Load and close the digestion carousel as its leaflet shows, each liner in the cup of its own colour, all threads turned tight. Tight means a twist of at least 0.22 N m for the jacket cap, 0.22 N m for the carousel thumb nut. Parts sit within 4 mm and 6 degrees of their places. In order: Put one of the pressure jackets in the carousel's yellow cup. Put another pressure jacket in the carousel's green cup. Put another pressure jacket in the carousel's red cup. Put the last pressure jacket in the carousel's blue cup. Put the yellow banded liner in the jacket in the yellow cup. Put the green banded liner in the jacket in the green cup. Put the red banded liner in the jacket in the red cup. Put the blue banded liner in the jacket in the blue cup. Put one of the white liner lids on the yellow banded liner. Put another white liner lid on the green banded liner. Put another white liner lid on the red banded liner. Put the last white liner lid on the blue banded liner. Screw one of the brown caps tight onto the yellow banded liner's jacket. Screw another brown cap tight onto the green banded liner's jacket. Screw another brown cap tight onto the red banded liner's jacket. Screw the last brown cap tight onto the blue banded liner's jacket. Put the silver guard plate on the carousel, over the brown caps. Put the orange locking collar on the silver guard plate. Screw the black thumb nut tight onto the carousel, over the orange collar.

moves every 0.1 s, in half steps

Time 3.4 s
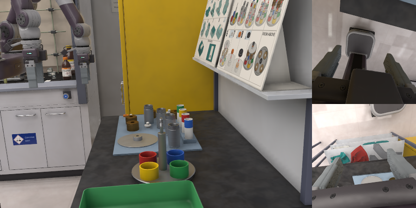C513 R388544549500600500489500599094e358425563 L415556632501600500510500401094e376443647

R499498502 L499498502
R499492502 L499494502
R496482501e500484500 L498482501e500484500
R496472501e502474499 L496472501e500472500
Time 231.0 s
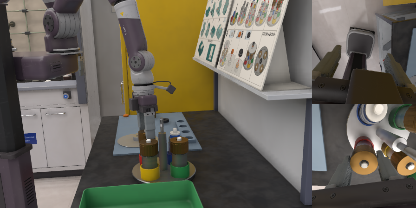C513 R488580496503600492533491406052e463459519 L393551659500600501595500470094e363439630

R495504513502534500500
R495504513502516500500
hold
hold
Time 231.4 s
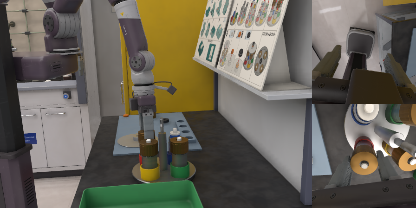C513 R488580496502600492524492403052e463460519 L393551659500600501595500470094e363439630

R495504507506504501500
R498502500511504502500
R499502496511502504500
R499500494509500502510
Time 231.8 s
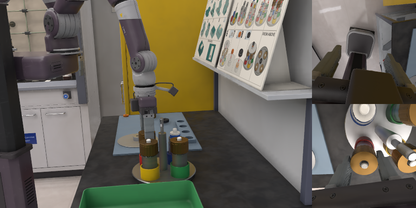C513 R489580495501600498522498402052e463461517 L393551659500600501595500470094e363439630

R499498496506500501500
hold
hold
R498494500
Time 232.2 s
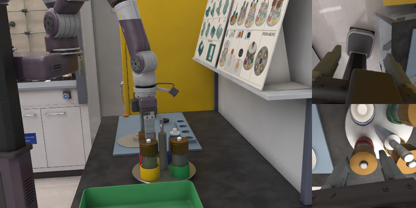C513 R489580494500600500522500402062e463461516 L393551659500600501595500470094e363439630

R498470500
R498442500
R496414501
R497402507500498500511
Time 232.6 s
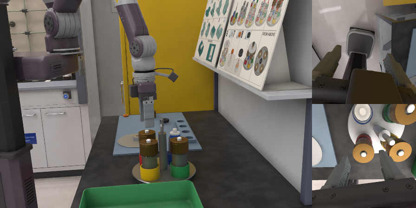C513 R488566494501600500522500402062e460452518 L393551659500600501595500470094e363439630

R497426535500486500500
R499460570500476502500
R500494594500468502500
R500514606500464502500
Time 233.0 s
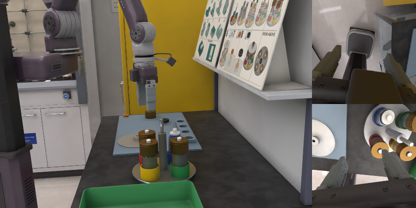C513 R489559510500600499540499408073e458443528 L393551659500600501595500470094e363439630

R497522611502462500500
R497522611502462500500
R495522610502462500500
R495524610502462500500
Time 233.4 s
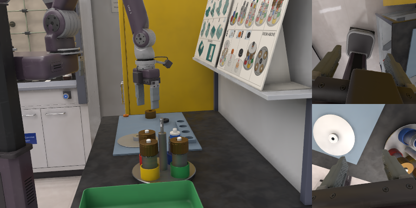C513 R488565534500600499564499423073e463443541 L393552659500600501595500470094e363439630

R497524609502464500500
R497524609502464500500
R497524611502462502500
R497524611502462502500
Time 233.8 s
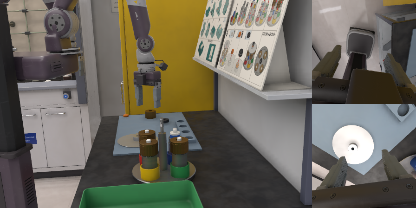C513 R489569554500600499580499440073e467446556 L393552659500600501595500470094e363439630

R497522609502462500500
R497522609502462500500
R497524609502462500500
R497524609504464499500
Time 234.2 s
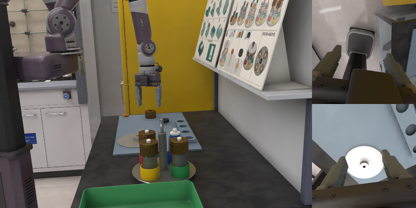C513 R489575581500600498595499468073e469451574 L393552659500600501595500470094e363439630

R499524609504464499500
R499522609502462500500
R497522609502462500500
R497524609504462499500
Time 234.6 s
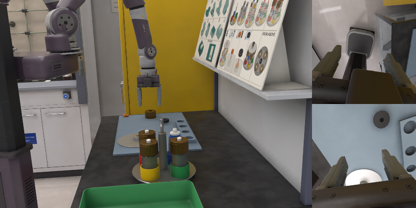C513 R489581604500600499600499495073e468457591 L393552659500600501595500470094e363438630

R496524607504462499500
R497524609502462500500
R499524609502462502500
R498522607502464502500
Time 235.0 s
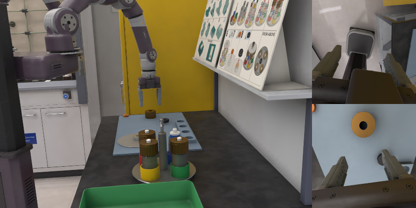C513 R489585625500600499598500519073e465466605 L393552659500600501595500470094e363438630

R496518589502470500500
R496514568502476500500
R498506537
R498500511504496499500
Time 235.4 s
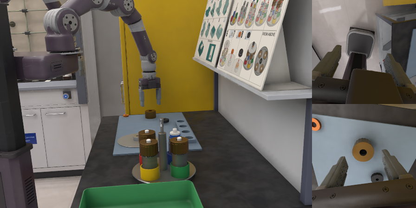C513 R489588640500600499594500535073e463473613 L393552660500600501595500470094e363438629

hold
hold
R494522499
R492546500
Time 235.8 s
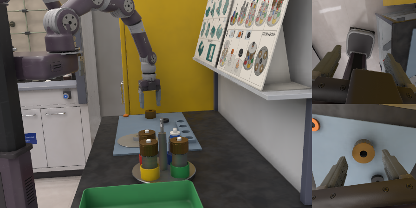C513 R488592639500600500593500536073e463474613 L393552659500600501595500470094e363438630

R494552499
R498544498
R498526498
hold
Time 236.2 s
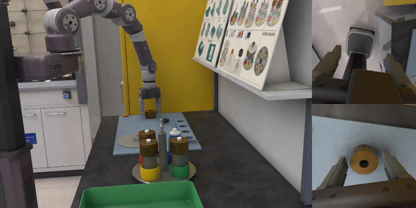C513 R488600640500600500593500536073e464483614 L393552660500600501595500470094e363438629

hold
R498498498500500500460
R498498498500500500460
R498498498500500500460
